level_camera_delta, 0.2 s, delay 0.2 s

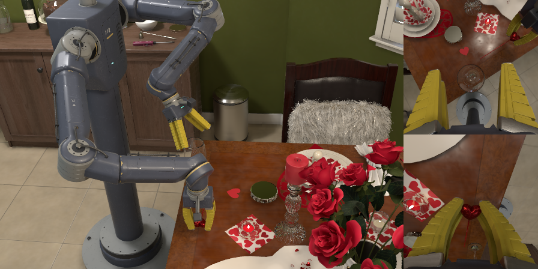R -56 1104 1022, 0 100 0, -99 0 12, 31. L -65 946 1281, 47 82 -32, -57 0 -82, 110. Camera 1167, -3 58 81, 100 5 0

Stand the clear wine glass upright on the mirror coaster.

R500500500500500500469 L499566503500500500501
